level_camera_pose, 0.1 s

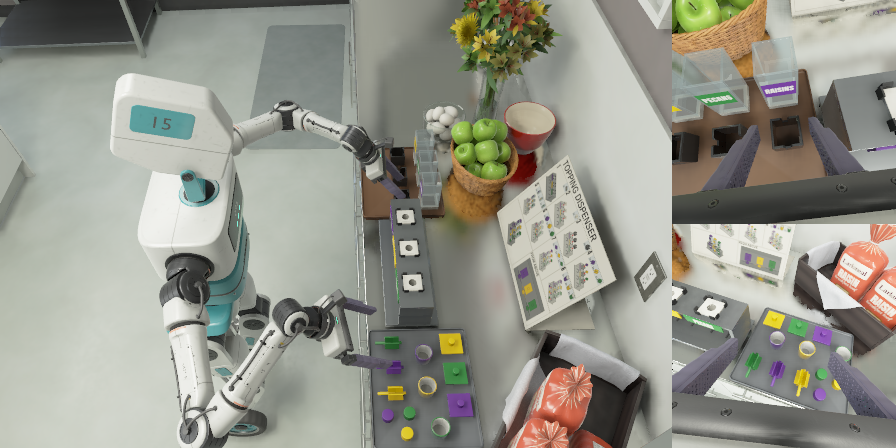R 53 1138 542, 71 69 15, 21 0 -98, 128. L 156 1278 1133, 57 82 0, 0 0 -100, 70. Base. Camera 2283, -3 79 61, 100 4 0
R513785386571569515521500402128 L539820533557582500500500400070 B500500500

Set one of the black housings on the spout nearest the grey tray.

hold
